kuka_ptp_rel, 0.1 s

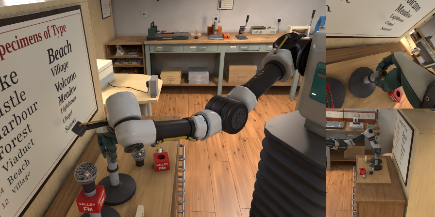R joints 62 -12 43 -45 -101 81, 639 -219 151, 1 -2 -100, 16 -99 2, 19, tips 14 28 124, 24 61 125, 6 64 126, -10 43 56, -22 41 51. Torso joints 433. Base. Camera 717 385 597, -35 -82 -45, -92 40 -3

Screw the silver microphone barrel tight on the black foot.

PTP_REL {A1 -3.18, A2 0.08, A3 6.69, A4 0.86, A5 2.52, A6 -9.25}
GRIP(26.8)
SET_thumb({thumb_x -0.1, thumb_y -2.3, thumb_z 0.1})
SET_index({index_x 0.3, index_y 4.8, index_z 0.1})
SET_middle({middle_x 0.0, middle_y 2.9, middle_z 0.0})
SET_ring({ring_x 0.1, ring_y -0.6, ring_z 1.1})
